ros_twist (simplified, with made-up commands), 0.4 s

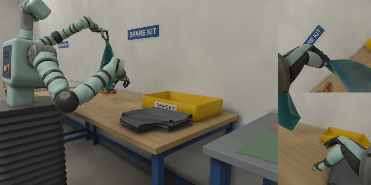R 404 -339 201, 4 64 -77, 100 2 7, 70, tips 12 -2 105, 18 81 105, 4 81 105. L 603 69 492, 42 0 -91, -91 0 -42, 0, tips 13 -35 104, 18 -41 105, 4 -41 106. Base. Camera -262 -1256 349, 66 74 -16, 75 -67 0

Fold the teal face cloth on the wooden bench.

right_twist: {linear: {x: 0.000, y: 0.000, z: 0.000}, angular: {x: 0.00, y: 0.00, z: 0.00}}
right_gripper: {position: 0.070}
right_thumb: {thumb_x: 0.000, thumb_y: 0.000, thumb_z: 0.000}
right_index: {index_x: 0.000, index_y: 0.000, index_z: 0.000}
right_middle: {middle_x: 0.000, middle_y: 0.000, middle_z: 0.000}
left_twist: {linear: {x: 0.000, y: 0.000, z: 0.000}, angular: {x: 0.00, y: 0.00, z: 0.00}}
left_gripper: {position: 0.000}
left_thumb: {thumb_x: 0.000, thumb_y: 0.000, thumb_z: 0.000}
left_index: {index_x: 0.000, index_y: 0.000, index_z: 0.000}
left_middle: {middle_x: 0.000, middle_y: 0.000, middle_z: 0.000}
cmd_vel: {linear: {x: 0.000, y: 0.000}, angular: {z: 0.000}}
